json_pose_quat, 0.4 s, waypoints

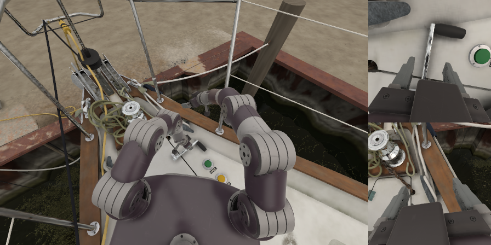R 631 48 363, 44 53 -72, 77 -64 0, 94. L 463 35 101, 25 -24 -94, -69 -72 0, 62. Camera 14 12 1058, 55 6 -83, 12 -99 0
{"right": {"position": [0.631, 0.048, 0.363], "rotation": [0.160, -0.841, -0.393, -0.337], "gripper": 0.094}, "left": {"position": [0.463, 0.035, 0.101], "rotation": [0.065, 0.915, -0.365, 0.160], "gripper": 0.062}}

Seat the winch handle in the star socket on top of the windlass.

{"left": {"position": [0.470, 0.032, 0.067], "rotation": [0.064, 0.915, -0.364, 0.162]}}
